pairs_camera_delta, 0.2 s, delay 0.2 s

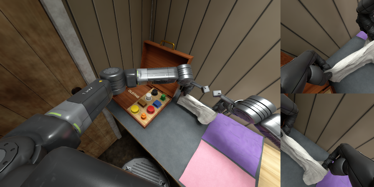R 401 92 535, -8 58 81, 62 -61 50, 0, tips 7 57 118, 21 41 122, 5 73 125, -12 58 120, -27 57 110. L 282 2 614, 2 65 76, -77 49 -41, 0, tips 16 -39 123, 21 -52 126, 5 -53 124, -13 -47 122, -28 -49 110. Base. Head 18 48. Camera 1429, -1 -66 -75

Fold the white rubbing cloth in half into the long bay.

R: position x=-25 y=+7 z=-33 rotation rx=-0.2 ry=-0.2 rz=+0.0 thumb thumb_x=+11 thumb_y=+15 thumb_z=-9 index index_x=-2 index_y=-11 index_z=-6 middle middle_x=+0 middle_y=-5 middle_z=-1 ring ring_x=+0 ring_y=-1 ring_z=+0 little little_x=+0 little_y=+0 little_z=+0 | L: position x=-25 y=+7 z=-33 rotation rx=-0.1 ry=-0.1 rz=+0.1 thumb thumb_x=+3 thumb_y=-29 thumb_z=-14 index index_x=-2 index_y=+23 index_z=-10 middle middle_x=+0 middle_y=+5 middle_z=-2 ring ring_x=+0 ring_y=+0 ring_z=+0 little little_x=+0 little_y=+0 little_z=+0
